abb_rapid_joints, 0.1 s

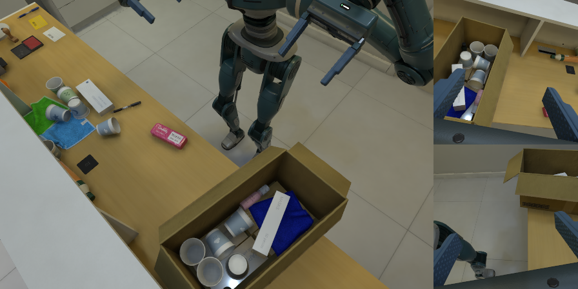R joints 59 33 -27 116 -70 88 -28, 364 -47 510, -14 83 -53, 97 21 8, 110. L joints -1 73 56 138 -92 96 34, 348 364 548, 80 -9 -60, -7 -100 5, 92. Torso joints 491. Camera 722 512 907, -32 -37 -87, -69 73 -6
T_ROB_R: MoveAbsJ [59.3,32.6,-27.4,115.6,-70.5,87.6,-27.9], vmax, fine, tool0;
T_ROB_R: g_MoveTo 110.0;
T_ROB_L: MoveAbsJ [-0.7,72.7,56.4,138.1,-91.7,95.5,34.0], vmax, fine, tool0;
T_ROB_L: g_MoveTo 92.2;
Set_torso [490.8];

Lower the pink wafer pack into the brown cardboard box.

T_ROB_R: MoveAbsJ [59.2,32.7,-27.3,115.7,-70.4,87.6,-27.9], vmax, fine, tool0;
T_ROB_L: MoveAbsJ [-4.7,61.1,52.9,139.2,-95.6,92.4,18.8], vmax, fine, tool0;
T_ROB_L: g_MoveTo 88.0;
